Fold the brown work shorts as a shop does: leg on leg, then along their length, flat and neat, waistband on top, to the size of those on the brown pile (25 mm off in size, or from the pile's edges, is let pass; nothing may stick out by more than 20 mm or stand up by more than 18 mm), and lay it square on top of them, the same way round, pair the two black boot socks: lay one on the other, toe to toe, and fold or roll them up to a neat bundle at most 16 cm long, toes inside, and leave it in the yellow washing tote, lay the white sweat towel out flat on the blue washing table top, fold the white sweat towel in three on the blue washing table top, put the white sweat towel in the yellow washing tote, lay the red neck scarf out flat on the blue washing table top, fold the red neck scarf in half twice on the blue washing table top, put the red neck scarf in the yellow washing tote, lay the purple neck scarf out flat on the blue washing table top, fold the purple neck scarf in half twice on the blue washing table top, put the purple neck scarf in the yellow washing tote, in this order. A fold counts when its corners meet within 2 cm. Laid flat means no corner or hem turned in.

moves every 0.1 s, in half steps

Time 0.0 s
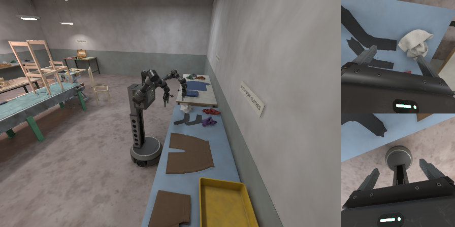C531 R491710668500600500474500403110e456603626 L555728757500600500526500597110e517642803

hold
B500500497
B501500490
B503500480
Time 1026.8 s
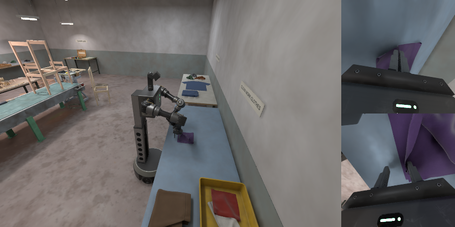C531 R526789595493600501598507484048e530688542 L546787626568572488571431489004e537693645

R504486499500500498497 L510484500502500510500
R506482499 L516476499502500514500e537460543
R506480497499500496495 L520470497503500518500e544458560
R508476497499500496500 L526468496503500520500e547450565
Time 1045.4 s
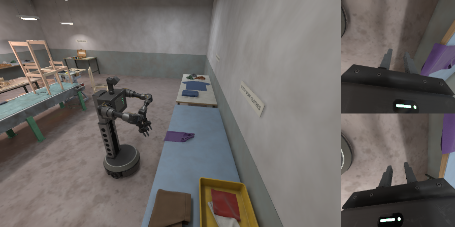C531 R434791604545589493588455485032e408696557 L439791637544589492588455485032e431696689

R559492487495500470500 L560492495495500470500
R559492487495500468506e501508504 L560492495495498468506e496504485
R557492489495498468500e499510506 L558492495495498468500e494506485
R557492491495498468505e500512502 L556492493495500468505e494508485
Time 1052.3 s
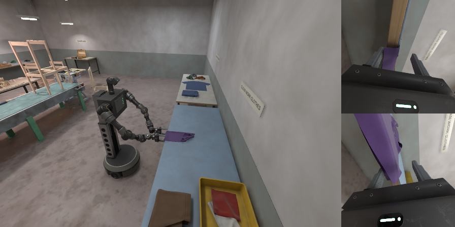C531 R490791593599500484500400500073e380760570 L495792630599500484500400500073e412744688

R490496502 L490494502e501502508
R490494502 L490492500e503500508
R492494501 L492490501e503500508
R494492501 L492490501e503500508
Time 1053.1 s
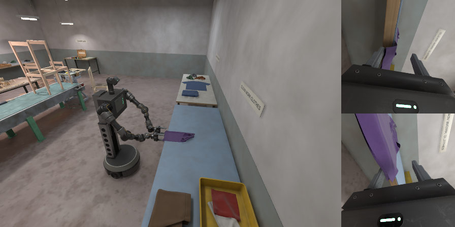C531 R487788594599500484500400500073e379760566 L492788630599500484500400500073e413744691

R496490501 L496488501e503500506
R496490503 L498488500e501500506
R498492500 L498490500e501502504
R498494500 L498494500e499504504
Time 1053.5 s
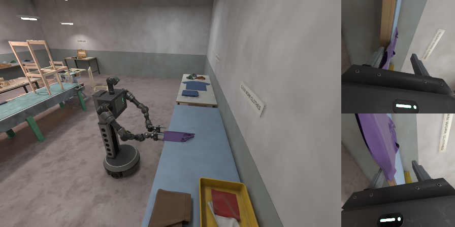C531 R486786594599500484500400500073e379759565 L491786630599500484500400500073e414745692

R500494500 L500494500e496506503
R500494500 Le496506503
hold
hold
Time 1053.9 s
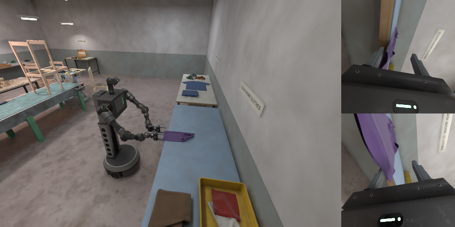C531 R486785594599500484500400500073e379759564 L491785630599500484500400500073e413746693

L500498500
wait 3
R500500500500500500497 L500500500500500500497
hold
R502500500500500500490 L500500498500500500490
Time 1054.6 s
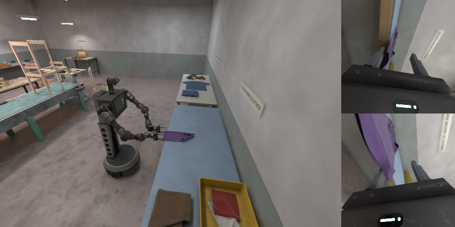C531 R486785594599500484500400500064e379759564 L492785630599500484500400500064e413745693

R504502499 L500502498
R506504499500500500489 L500504498500500500489
R506506499 L500506498
R506506499500500500491 L500506498500500500491
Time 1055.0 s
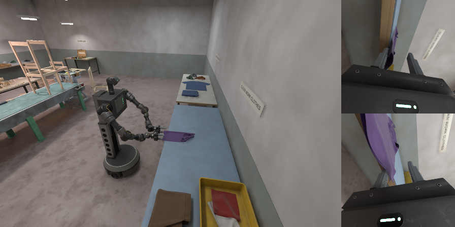C531 R487786594599500484500400500045e380759565 L492786629599500484500400500045e413746692

R506508499 L500508498
R508510499500500500491 L502510500500500500491
R506510501 L502510500
R504510499500500500489 L500510500500500500489
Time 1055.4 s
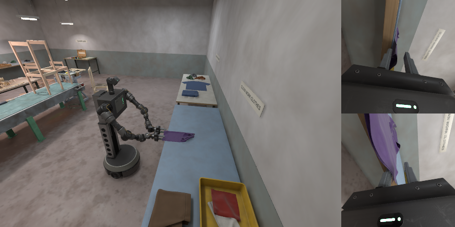C531 R489788594599500484500400500027e380760567 L492788629599500484500400500027e411747691

R502512500 L500510500
R500512500500500500490 L498512498500500500490
R500512502 L500512500
R500510500500500500496 L498512500500500500496
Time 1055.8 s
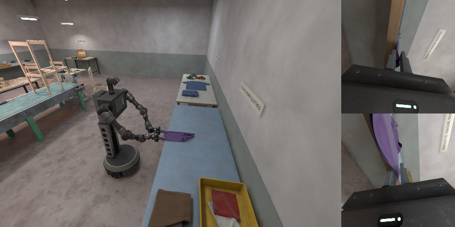C531 R489791594599500484500400500007e380760569 L492791629599500484500400500007e409749690

R500510500 L500508500
R500508500 L500508500500500500497
R500504500500500500497
R500502500 L500502500500500500504
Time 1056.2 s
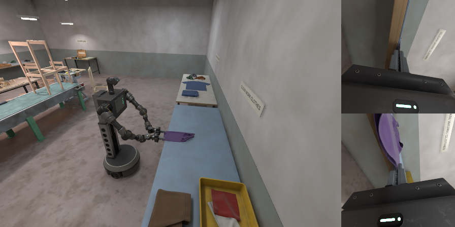C531 R489792594599500484500400500002e380761571 L492792629599500484500400500003e408750689

R500502500500500500504
hold
hold
R500500500500500500495 L500500500500500500495
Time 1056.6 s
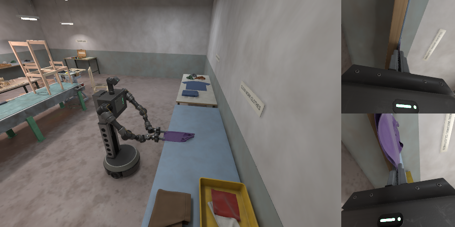C531 R489792594599500484500400500003e379761571 L492792629599500484500400500004e408750689

hold
hold
hold
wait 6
R500498500500500502500 L500498500
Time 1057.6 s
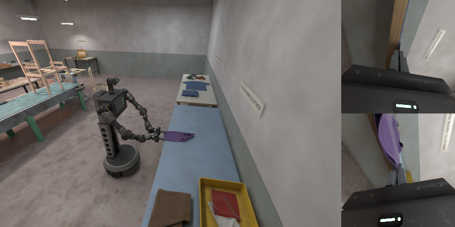C531 R489792594599500484500400500002e380761571 L492792629599500484500400500003e408750689

R500492498 L500492502500502502500
R502484498501500504500 L502486502501502504500
R502478498501500504500 L507478503501502504500
R502468498501500506500 L506468501501504506500
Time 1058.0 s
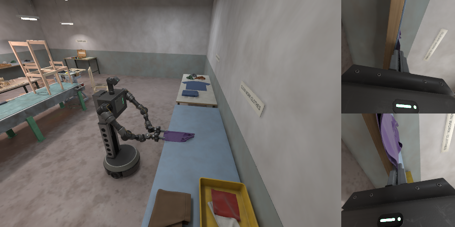C531 R489790593599502484502400499002e380760567 L492789629599502483502400500003e411748692

R501462496501500508500 L509462503501506508500
R504456497499500508500 L509456503501506508500
R504452497501500508500 L509452503501506508500
R504448497501500508500 L511450502501504508500
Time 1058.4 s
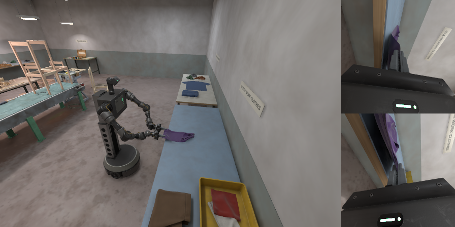C531 R490781593598508484508400499002e381756560 L494781630598508479508400499003e419740700

R503448495501500508500 L511448502501502508500
R503450495501500506500e513470470 L510448500501502506500
R506448497501500506500 L510448500501502506500
R506448497501500506500 L511450502499502506500
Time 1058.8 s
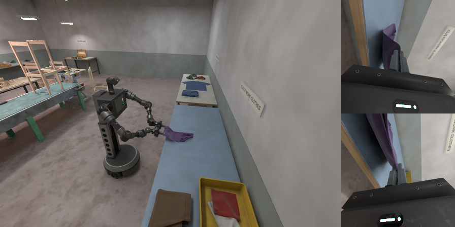C531 R491770592598513484513401498002e384750554 L496770630597513478512401498003e425732706

R505450495501500506500 L511450502499500506500
R503450495501500506500 L511450504501500506500
R503448495501500506500 L509450503501502508500
R501448496501500508500 L507450503501502508500
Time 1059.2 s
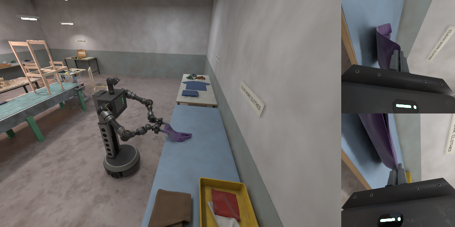C531 R492760592597517485517402497002e385745549 L497760630596518476517402497003e427727712

R501448496501500506500 L505448503501500506500e510476525
R501448496501500506500 L505446505501500504500e509476521
R499450496 L503448506501500504500e507482521
R499448496501500504500 L503448506501500504500
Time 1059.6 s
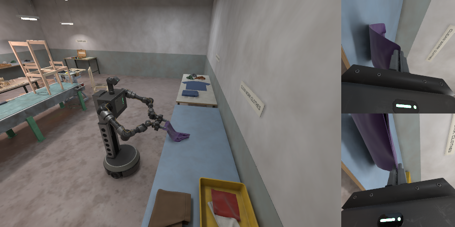C531 R492749592597521485521402497002e387741546 L498749630595521475521402496003e429723716

R500450498 L501450506
R499446496501502504500 L501448506501500504500
R497448496 L501450506
R497446496501500504500 L501450506501498504500
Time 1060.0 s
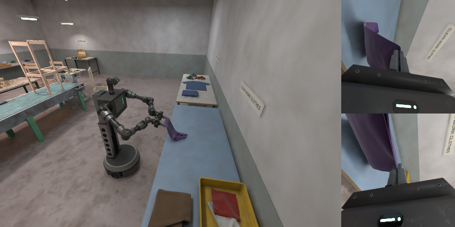C531 R491738592596523485523403496002e389737545 L498738630594523475523403496003e430722719

R499450496 L501452506
R499448496 L501450504501500504500
R497448496502502502500 L501448504
R498446498501502504500 L499450506501500504500
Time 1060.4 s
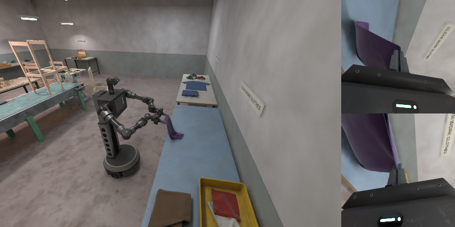C531 R491727592596525485525403496002e390736545 L497727630593525474525403496003e430723720

R498448498501500504500 L499450506
R497448496501500504500 L499450506501498504500
R497450496 L499450504
R497450496 L499452504501498504500
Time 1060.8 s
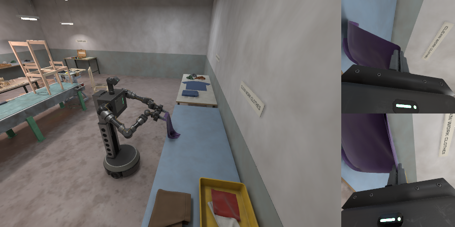C531 R491717592595528485527404496002e392737550 L497716630593527474527404495003e429725717

R495448497502502502500 L499450504
R493448497 L497452505
R493448497501500504500 L495450505500498502500
R493448497 L493450505
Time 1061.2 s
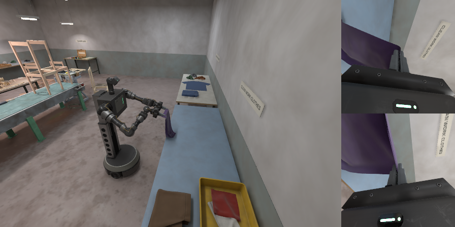C531 R489706592595529485529404496002e395738557 L495705630592528474528404495003e428726711

R492450499 L493454507501498504500
R491450497 L495456507
R493458497502502502500 L495460505
R495466497 L496466503500498502500
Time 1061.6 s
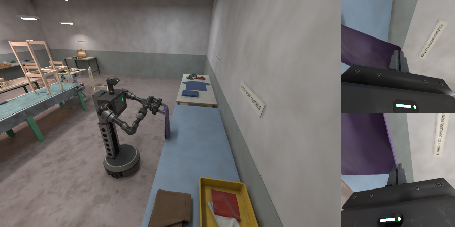C531 R488696593594530485529405496002e398736563 L494695631592529474529404495003e427726705

R496472499 L497474505
R496480499500500502500 L499484504
R498490498 L501490504500498502500
R500496498
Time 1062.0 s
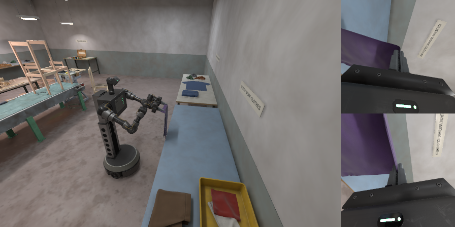C531 R487691593594531486531405495002e400735567 L493691631592530474530405495003e427725701

R501500496
hold
hold
hold
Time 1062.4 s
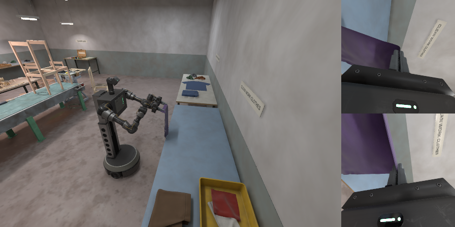C531 R487691593594531485530405495002e400734567 L493691631592530474530405495003e427725701

hold
hold
hold
hold
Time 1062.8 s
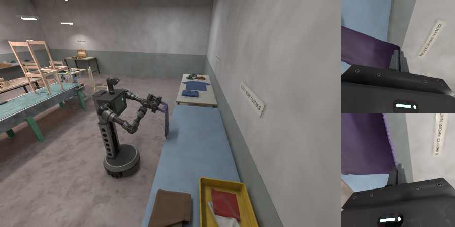C531 R487691593594531485530405495002e400734567 L493691631592530474530405495003e427725701

hold
hold
hold
hold
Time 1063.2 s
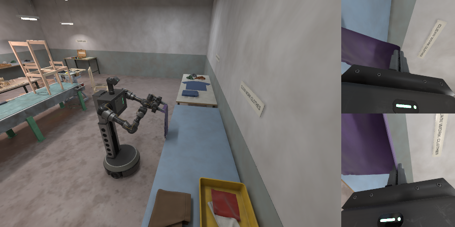C531 R487691593594531485530405495002e400734567 L493691631592530474530405495003e427725701

hold
hold
hold
hold
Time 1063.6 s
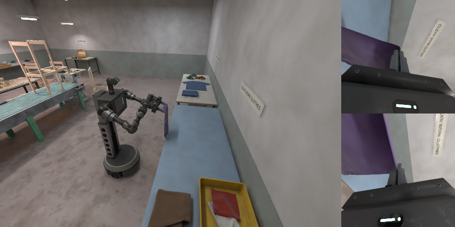C531 R487691593594531485530405495002e400734567 L493691631592530474530405495003e427725701

hold
hold
R498502498 L499504504
R496502499 L497504505
R492502499 L492504503
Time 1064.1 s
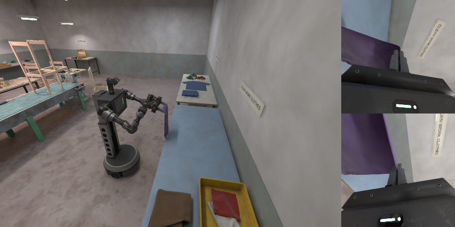C531 R486691593594531485530405495002e400734566 L492691631592530474530405495003e427725701

R486504500 L486506504
R480506501 L481508505
R476508502 L477508506
R472510502 L472510504
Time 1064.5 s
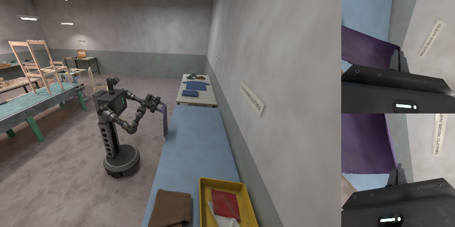C531 R482692594594531485530405495002e399736566 L488691632592530474530405495003e426727701

R468512503 L468516505
R470518505 L470522505
R474526504 L474528504
R480534503 L480536503
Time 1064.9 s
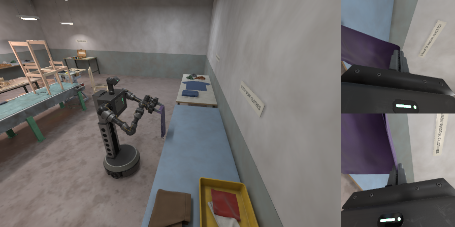C531 R476696595594531485530405495002e397738563 L482695632592530474530405495003e425730703

R486536502 L488540504
R490540502 L492542503
R494540501 L494542501
R496540501 L494542501
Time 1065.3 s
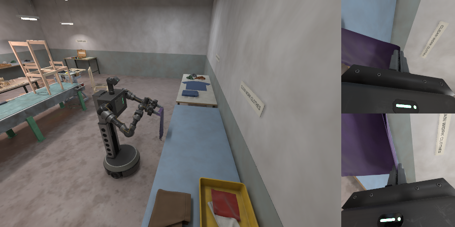C531 R474703595594531485530405495002e393741557 L480703633592530474530405495003e425732708

R496538501 L496540503
R498536500 L498536502
R498532500 L500532502
R500526500 L500528500
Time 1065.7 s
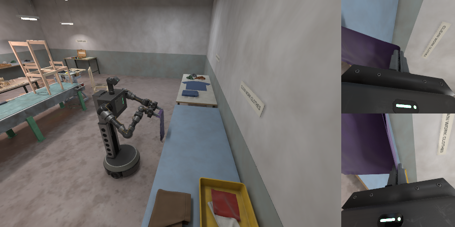C531 R473710595594531485530405495002e390741552 L480709633592530474530405495003e425732713

R500520500 L500522500
R500514500 L500516502
R500510500 L500512502
R500506500
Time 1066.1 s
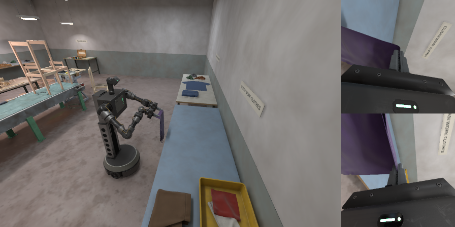C531 R473712595594531485530405495002e389741549 L479712633592530474530405495003e426732715

hold
hold
hold
B501500500
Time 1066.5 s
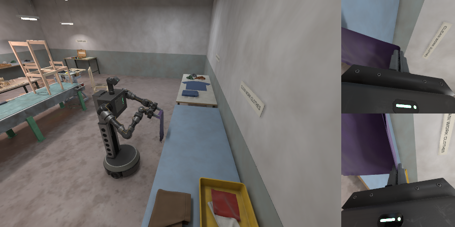C531 R473712595594531485530405495002e389741549 L479712633592530474530405495003e426732715

B509500500
B524500500
B539500500
B548500500
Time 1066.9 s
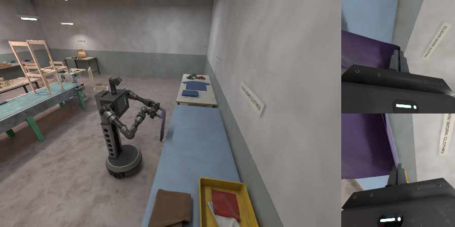C531 R484712593594531485530405495002e398741548 L490711631592530474530405495003e435732714

B549500499
B544500499
B530500500
B513500500
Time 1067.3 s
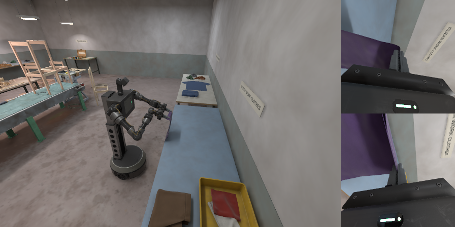C531 R502713590594531485531405495002e416741545 L508713628592531474531405495003e453732711

hold
hold
hold
hold
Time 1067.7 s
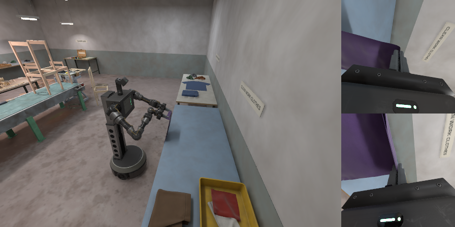C531 R500712590594531485530405495002e416741545 L507712628592530474530405495003e453732710

hold
hold
hold
hold
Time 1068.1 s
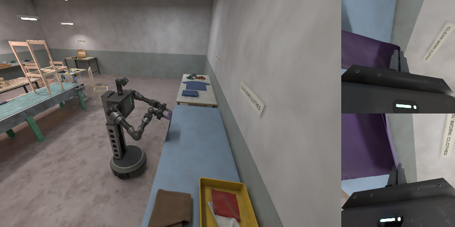C531 R501712590594531485530405495002e416741545 L507712628592530474530405495003e453732710

hold
hold
R500500500500500500500 L500500500500500500500
hold
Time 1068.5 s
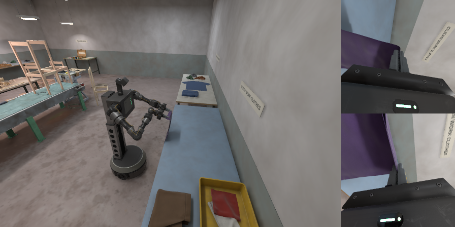C531 R501712590594531485530405495002e416741545 L507712628592530474530405495003e453732710

R502502500 L502502500
R508508499 L508508501
R514512498500500502500 L514512500
R518514497 L518516499501500504500
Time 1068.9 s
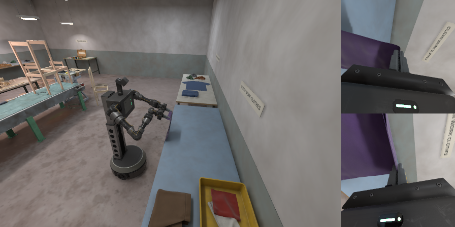C531 R502713590594531485531405495002e416740544 L509713628592530474530405495003e454731711

R522518497500500502500 L522520499
R528520496501500504500 L526526498501498504500
R532524495 L532526497501498504500
R534528497503500504500 L536530496
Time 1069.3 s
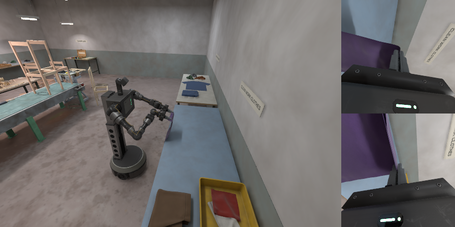C531 R508717589593533485533406495002e417741546 L514717627591532474532405494003e454730711

R536526494 L538530496501500504500
R536528494501500504500 L536530498501498504500
R536528494501500504500 L534530497499498506500
R536530494501500504500 L536528496
